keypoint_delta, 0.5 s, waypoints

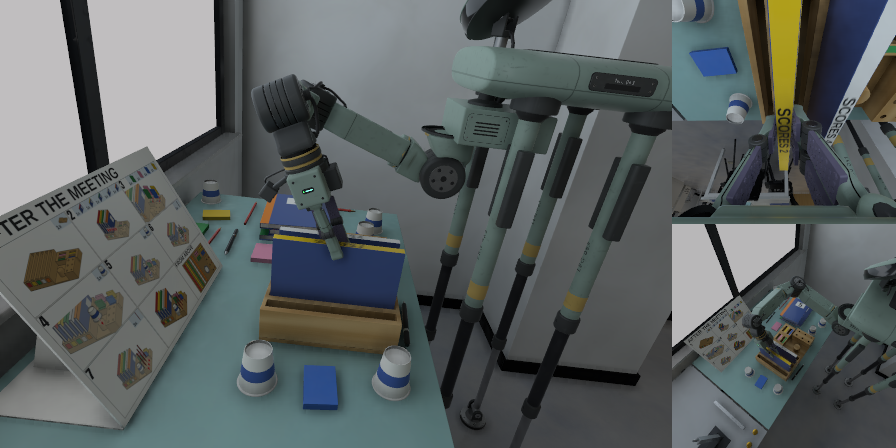R 31 309 595, 42 91 -1, 5 -1 100, 16. Base. Camera 1269, 4 41 91, 99 -10 0

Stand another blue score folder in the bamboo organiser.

R500511500500501489501501510 B500500500
